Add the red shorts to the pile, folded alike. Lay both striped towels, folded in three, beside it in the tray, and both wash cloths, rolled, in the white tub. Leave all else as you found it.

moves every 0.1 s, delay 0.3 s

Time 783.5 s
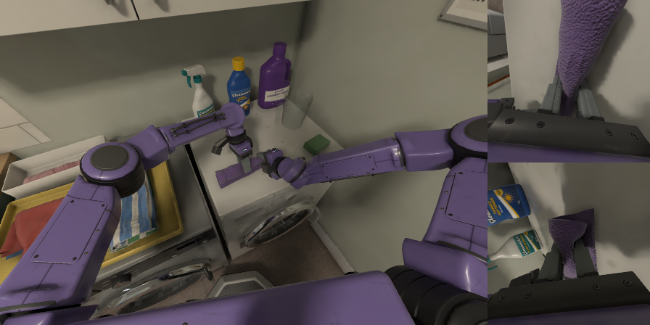C552 R515631362459556572528583452039e602552301 L501636350522595476453531583026e436568301 E492552

R505499504
R509499506
R515500508499500499500
R518499510499500499504
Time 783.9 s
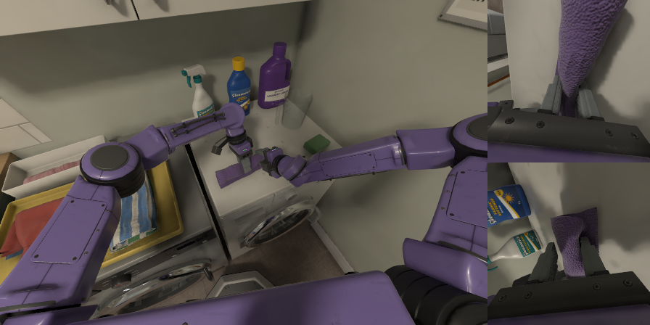C552 R515631362459558571529582450040e602550301 L501636350522595476453531583025e436568301 E492552

R520499511
R519499511499500499500e511500491
R519499512e512505491
R519500511498500499500e513506490
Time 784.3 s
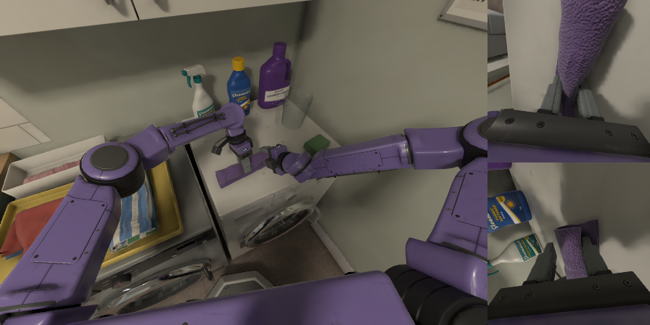C552 R521631366460559570529581449044e604549298 L501636350522595476453531583025e436568301 E492552

R519500511
R519500510497500499503
R520500509494500498500
R520499507490500497503
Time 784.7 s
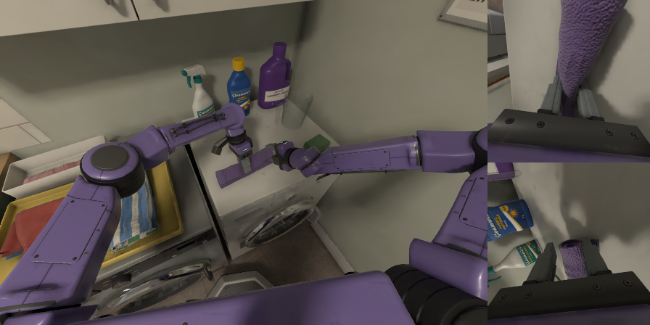C552 R526630369460560569530580448044e608551295 L501636350522595476453531583025e435568301 E492552

R520497504485499496500
R521495502481499495500
R521490503479499496500
R521485505479499497503e382427501
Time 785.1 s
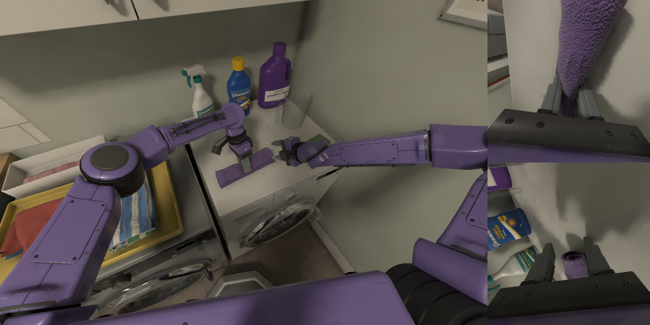C552 R533631371461568563533574441048e605542294 L501636350521595476453531583025e435568301 E492552

R518480507479498499500e383452500
R515478505478497500500
R512479502476496500500
R511479500476496500503
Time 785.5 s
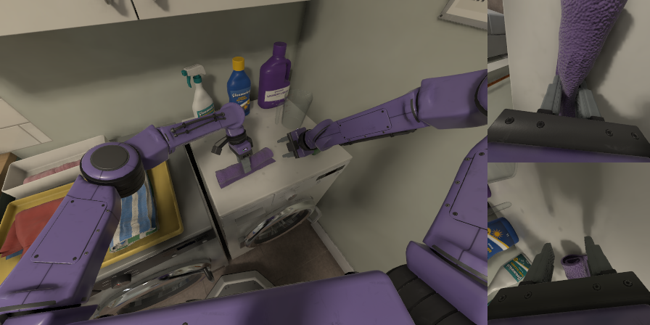C552 R540627372463581544536557426051e574519294 L501636350522595476453531583025e436568301 E492552

R508481498478497500500e464511509
R506484498482497500500e472512509
R503489498e480509507
R501495499494499500500e490506504
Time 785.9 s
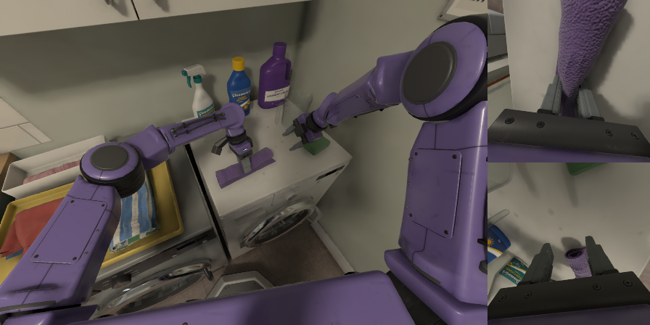C552 R544620373461590520540536416054e554519296 L501636350522595476453531583025e436568301 E492552

hold
hold
hold
hold
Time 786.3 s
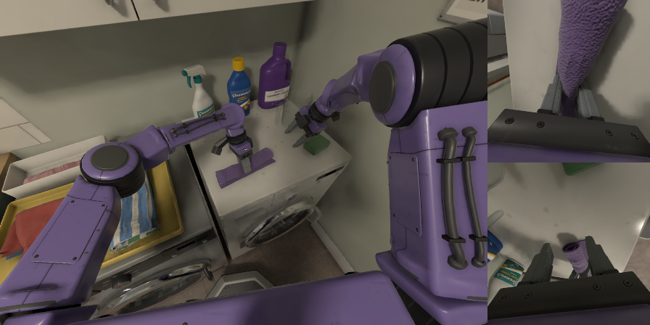C552 R545617372461592511541527413054e549521298 L501636350522595476453531583025e436568301 E492552

hold
L500499500501500501500
L500497500502500503500
L500493501504500505500
L500490501506500506500
L499486501507500507497
L499484500507501507500
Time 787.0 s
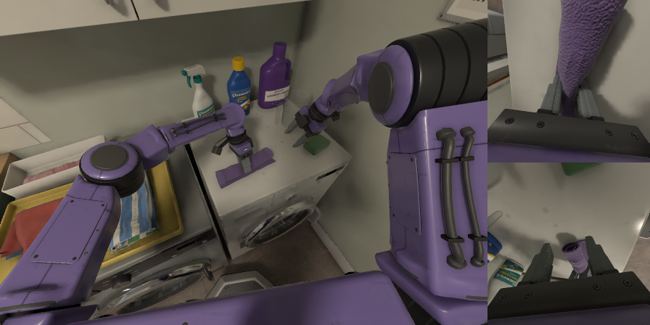C552 R545617372461592510541527413054e549521298 L501636350520595477453529583025e436567300 E492552

L499482500508501507497
L499482500508500507500
L499480500508500506497
L499479500507500506500
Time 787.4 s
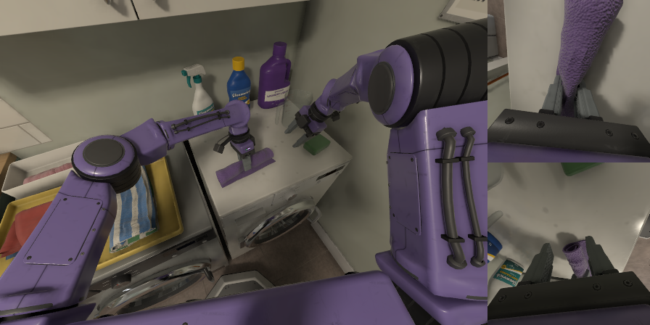C552 R544617372461592510541527413054e549521298 L500632350512598485451519585021e436561300 E492552

L498479500507500506497e500482496
L498479500507500506500e500484496
L497479500507500505500
L497478500507500505500
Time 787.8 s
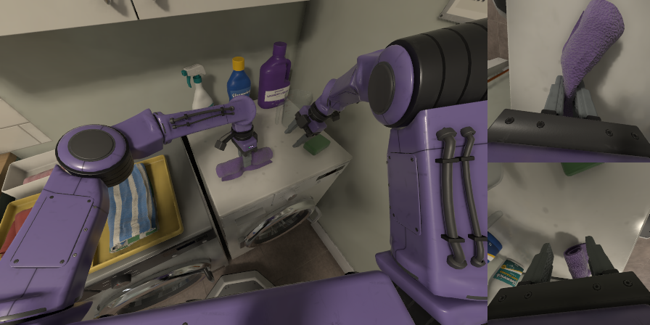C552 R544617372461592510541527413054e549521298 L500625351505600494450508586018e436554299 E492552

L496478500506500504500
L495477500506500504497
L495477499506500504500
L494477499507500504500
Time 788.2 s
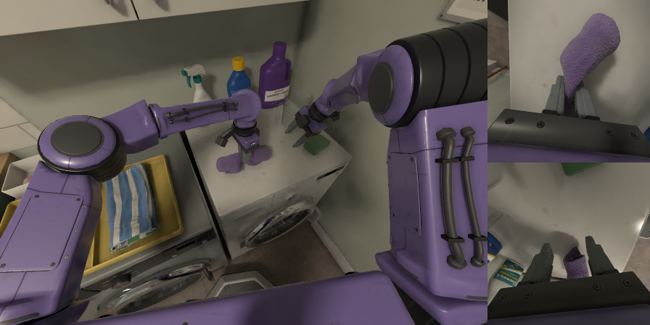C552 R545617372461592510541527413054e549521298 L499617351498600503450497587017e436548297 E492552

L495481498506500503500
L496484498505500502500
L497490499
L498495500501500501500
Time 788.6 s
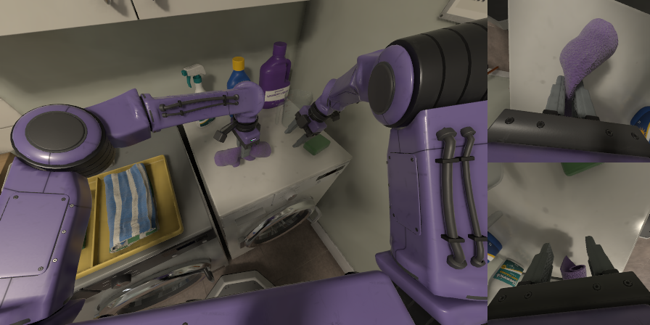C552 R544617372461592510541527413054e549521298 L497610350494599510451489586016e435542295 E492552

hold
L500500500
hold
hold
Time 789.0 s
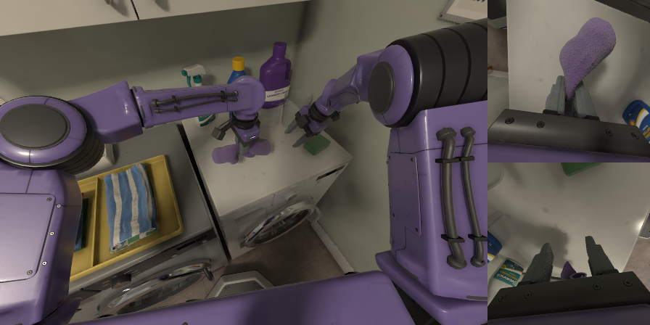C552 R545617372461592510541527413054e549521298 L497607350493599512451486586016e434540294 E492552

hold
hold
hold
hold
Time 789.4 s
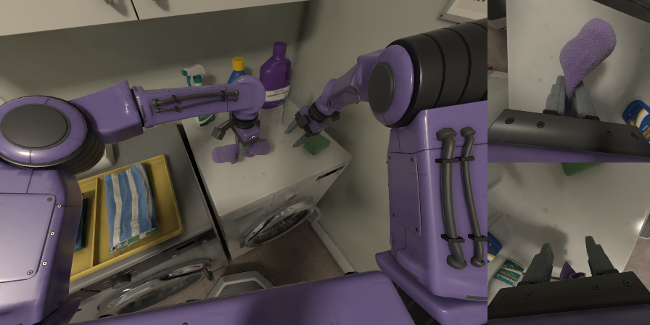C552 R544617372461592510541527413054e549521298 L497607350493599512451486586016e434540294 E492552

hold
hold
hold
hold
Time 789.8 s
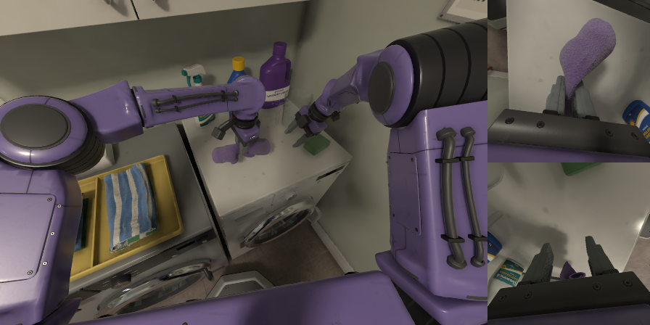C552 R544617372461592510541527413054e549521298 L497607350493599512451486586016e434540294 E492552

E505499
E525497
E557493
E592489
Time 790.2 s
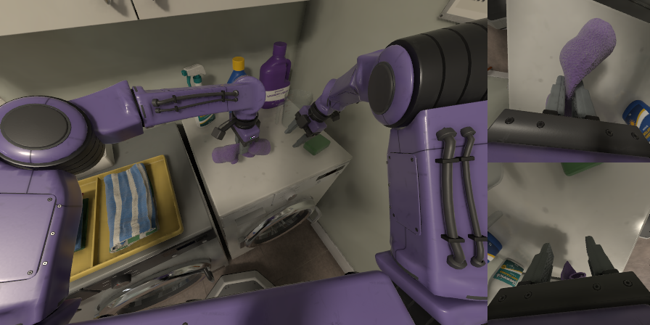C552 R545617372461592511541527413054e549521297 L497607350493599512451486586016e434540294 E492552

E619485
E633484
E630484
E612487
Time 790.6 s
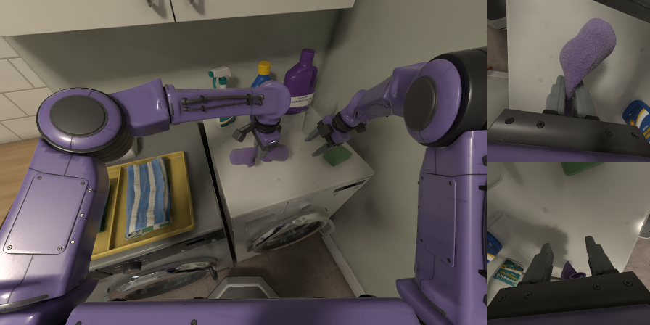C550 R577618356465592519519527406054e563522283 L525608347496599513473486595016e451541307 E506550

E579491
hold
hold
hold
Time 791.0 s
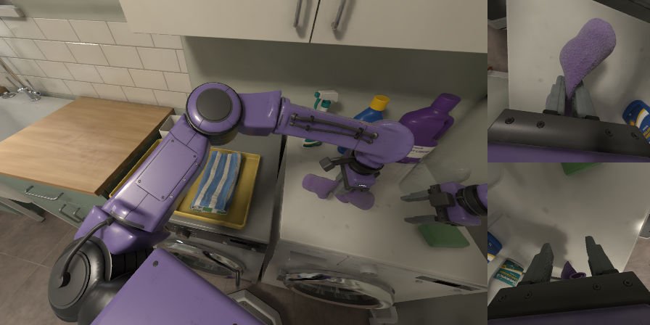C546 R632619295481592535466527410054e581523240 L583609314504599513528486595016e499542320 E538546

hold
hold
hold
hold
